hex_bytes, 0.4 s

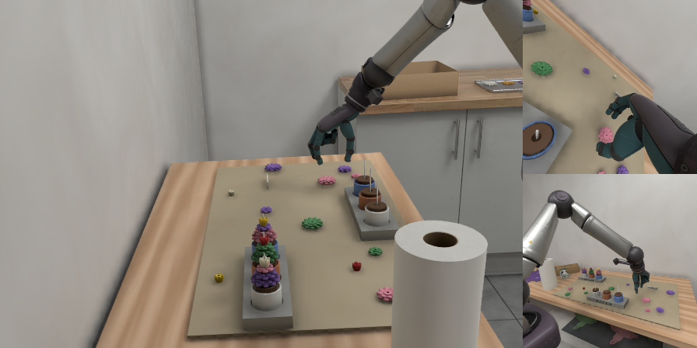R 155 482 1349, 0 100 0, -100 0 -1, 54, tips 15 13 125, 24 81 126, 6 81 126, -10 40 66, -22 40 59. Base. Camera 575, -2 36 93, 100 5 0

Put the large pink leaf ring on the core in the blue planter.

6C487198A800800800706800800800800800800800800800800800800800800800800800800
